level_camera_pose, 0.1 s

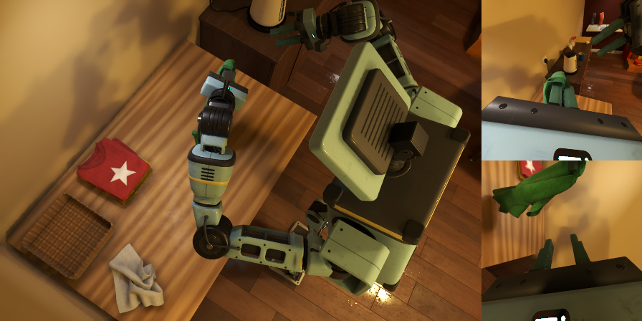R 193 886 738, -85 52 8, -51 -85 7, 35. L 60 889 627, 17 28 95, 92 29 -25, 3. Base. Camera 1412, 9 92 37, 100 -10 0
R548722435415552508449415507035 L515722407517528595592529475003 B500500500

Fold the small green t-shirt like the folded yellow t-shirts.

R549727435413549505451413505035 L514721406509535593589539476000
